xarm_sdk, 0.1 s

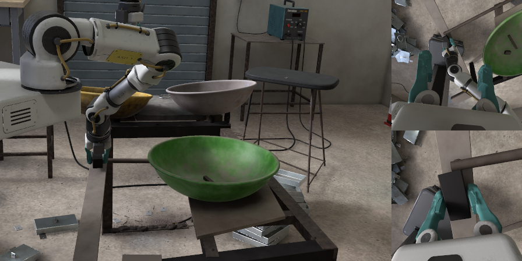R 401 -2 25, 28 29 -91, 71 -70 0, 29. L 518 -21 374, 0 0 -100, 0 -100 0, 72. Camera -719 -1024 620, 81 49 -31, 53 -84 6
right.set_servo_cartesian([400.8, -1.8, 25.4, -179.7, -23.9, 45.4])
right.set_gripper_position(347)
left.set_servo_cartesian([518.4, -20.8, 373.7, -179.9, 0.1, 0.1])
left.set_gripper_position(850)

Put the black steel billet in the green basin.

right.set_servo_cartesian([402.0, -8.9, 78.0, -179.9, -23.9, 46.5])
right.set_gripper_position(5)
left.set_servo_cartesian([518.1, -20.8, 373.9, -180.0, 0.0, 0.1])
